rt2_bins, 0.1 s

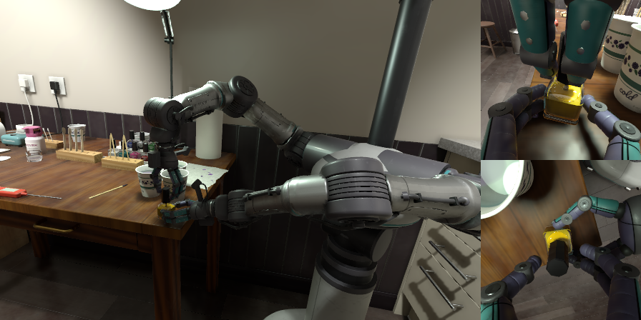R 404 -232 814, 0 0 -100, -46 89 0, 33, tips 0 -22 96, 8 22 97, -8 21 97. L 401 -224 770, 65 -72 -24, -74 -67 1, 30, tips 0 23 97, 8 -17 97, -8 -18 97. Camera 557 241 1047, -57 -77 -30, -81 58 7

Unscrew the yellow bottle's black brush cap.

0 128 128 128 128 127 88 154 128 128 128 128 128 128 128 128 128 128 128 128 128 128 128 218 128 114 122 128 138 124 128 138 124
